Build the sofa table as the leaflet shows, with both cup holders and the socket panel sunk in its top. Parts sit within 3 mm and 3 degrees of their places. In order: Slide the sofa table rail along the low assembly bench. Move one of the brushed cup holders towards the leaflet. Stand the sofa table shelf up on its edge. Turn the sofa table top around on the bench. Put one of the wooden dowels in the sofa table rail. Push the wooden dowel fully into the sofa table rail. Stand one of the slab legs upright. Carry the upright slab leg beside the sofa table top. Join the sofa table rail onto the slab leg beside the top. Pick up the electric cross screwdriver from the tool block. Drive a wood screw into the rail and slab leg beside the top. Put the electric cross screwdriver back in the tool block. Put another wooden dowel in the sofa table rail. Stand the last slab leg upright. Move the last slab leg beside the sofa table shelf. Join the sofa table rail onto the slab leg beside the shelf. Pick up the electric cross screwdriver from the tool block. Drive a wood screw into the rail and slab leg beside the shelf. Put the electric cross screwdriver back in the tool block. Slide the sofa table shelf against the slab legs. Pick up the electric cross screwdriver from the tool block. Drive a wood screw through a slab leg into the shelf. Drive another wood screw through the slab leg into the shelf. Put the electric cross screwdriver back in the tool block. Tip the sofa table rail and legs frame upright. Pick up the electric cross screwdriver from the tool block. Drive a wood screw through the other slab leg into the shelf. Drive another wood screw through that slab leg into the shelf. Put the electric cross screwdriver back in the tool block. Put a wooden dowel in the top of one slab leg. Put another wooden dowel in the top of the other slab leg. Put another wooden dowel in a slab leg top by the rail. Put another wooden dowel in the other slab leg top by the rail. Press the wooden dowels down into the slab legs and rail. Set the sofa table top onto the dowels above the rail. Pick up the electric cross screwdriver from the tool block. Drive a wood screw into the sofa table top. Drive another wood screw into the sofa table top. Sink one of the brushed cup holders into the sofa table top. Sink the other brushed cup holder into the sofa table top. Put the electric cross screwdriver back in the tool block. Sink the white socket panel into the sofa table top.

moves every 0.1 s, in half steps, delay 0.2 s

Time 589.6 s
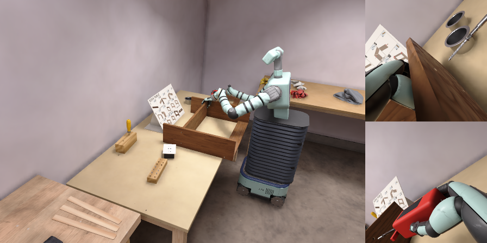C528 R586730836451501413413500549036t513515605i518564605m503563605e693739828 L559738773486599506591515461013t513473604i518448605m503447605e604710689

L504488501
hold
hold
hold
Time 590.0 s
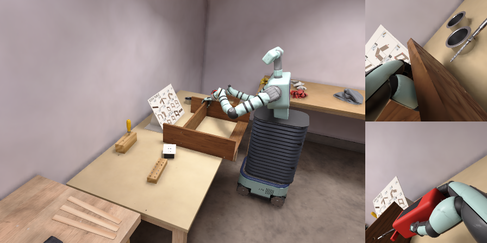C528 R586730836451501413413499549036t513515605i518564605m503563605e693739828 L559737773486599506591515461012t514473604i518448605m507447605e604710689

L504490499
hold
L504490499
L504488499
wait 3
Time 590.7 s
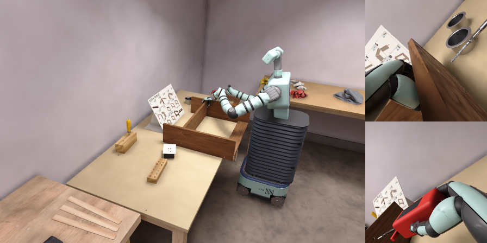C528 R586730836451501413413499549036t513515605i518564605m503563605e693739828 L559736773486599506591515461012t514473604i518448605m507447605e604710689

hold
L504492501
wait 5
R501494496
R501494492497500501500
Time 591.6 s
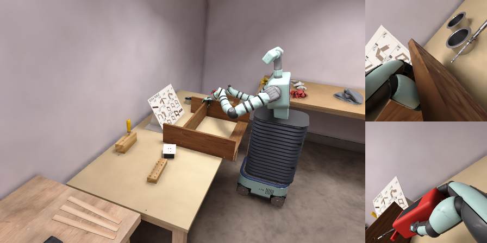C528 R586730836451501413413499549036t513515605i518564605m503563605e693739828 L559736773486599506591515461012t514473604i518448605m507447605e604710689

R498494487
R497494482497500501500
R499494485
R501494490497500501500e499498504
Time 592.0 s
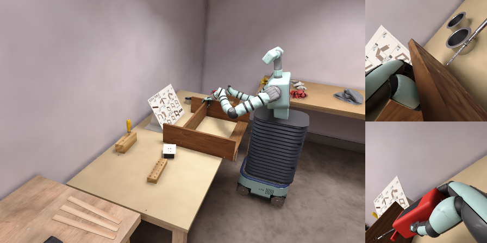C528 R585730834451500413413500549036t513515605i518564605m503563605e692739827 L559736773486599506591515461012t514473604i518448605m507447605e604710689

Lt508458471m497517491
R503496499
hold
R503494499 L503492499m505515493
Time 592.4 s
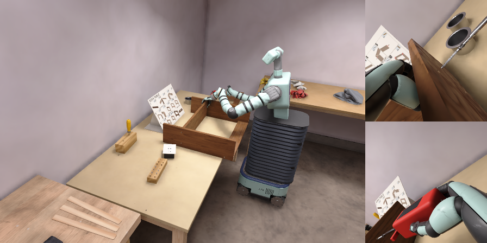C528 R585730832451499413413500549036t513515605i518564605m503563605e693739826 L559736773486599506591515461012t513473604i518448605m501447605e604710689

hold
R503494499
R501494498 Lm501516491
R499494496
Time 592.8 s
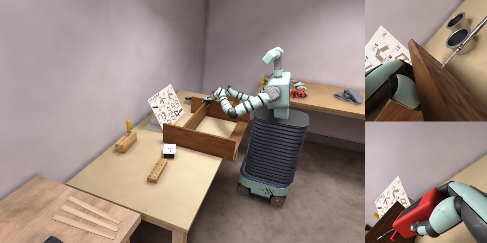C528 R585730832451499413413500549036t513515605i518564605m503563605e693739826 L559736773486599506591515460012t514473604i518448605m504447605e604710689

R498494493500502500500
R499494491
R499494491
R501494492
